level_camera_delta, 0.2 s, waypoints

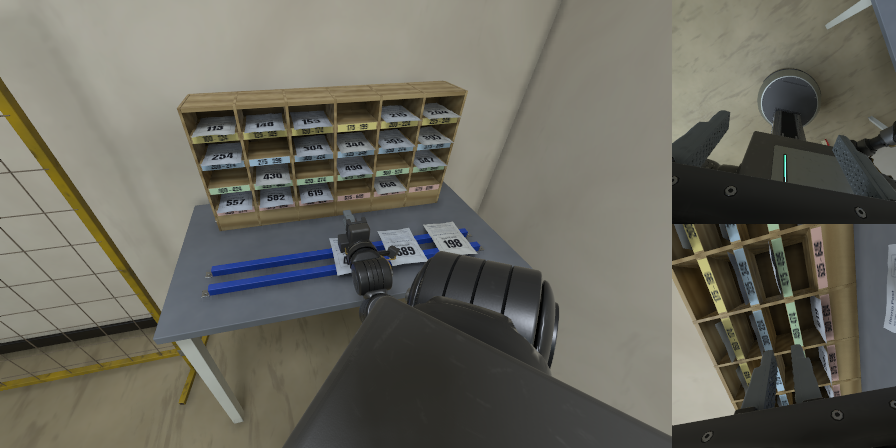R 31 459 593, -21 0 98, 0 100 0, 17. L -274 112 -47, 0 100 0, 55 0 83, 110. Base. Head -57 39. Camera 1401, 0 63 78, 100 0 0

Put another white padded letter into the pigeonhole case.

R523524457500500500500 L500500500500500500500 B500500500
